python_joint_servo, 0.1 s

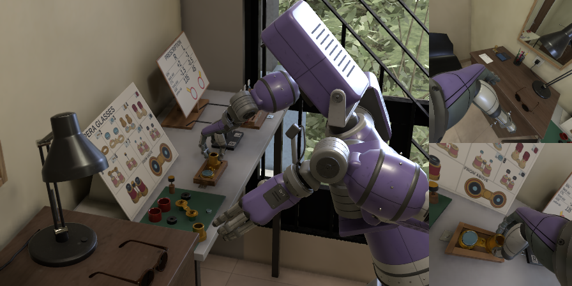R joints 97 87 -85 116 47 -59 70, 470 -422 53, 0 0 -100, 90 -45 0, 31, tips 15 23 124, 24 70 125, 6 70 125, -10 43 56. L joints 102 138 -38 134 121 -61 81, 296 363 382, 48 -57 -67, -62 -76 20, 96, tips 15 12 123, 21 -106 124, 4 -106 125, -13 -107 122. Torso joints 418. Base. Camera 162 1536 1169, 14 -87 -48, -99 -14 -2
right.servo_j([1.685, 1.515, -1.478, 2.017, 0.817, -1.033, 1.222])
right.gripper.move(0.031)
right.move_thumb(0.015, 0.023, 0.124)
right.move_index(0.024, 0.070, 0.125)
right.move_middle(0.006, 0.070, 0.125)
right.move_ring(-0.010, 0.043, 0.056)
left.servo_j([1.779, 2.402, -0.668, 2.337, 2.119, -1.063, 1.407])
left.gripper.move(0.096)
left.move_thumb(0.015, 0.012, 0.123)
left.move_index(0.021, -0.106, 0.124)
left.move_middle(0.004, -0.106, 0.125)
left.move_ring(-0.013, -0.107, 0.122)
torso.move(0.418)
base.move(0.000, 0.000, 0.000)

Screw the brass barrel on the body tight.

right.gripper.move(0.033)
right.move_thumb(0.015, 0.022, 0.124)
right.move_index(0.024, 0.071, 0.125)
right.move_ring(-0.010, 0.042, 0.060)
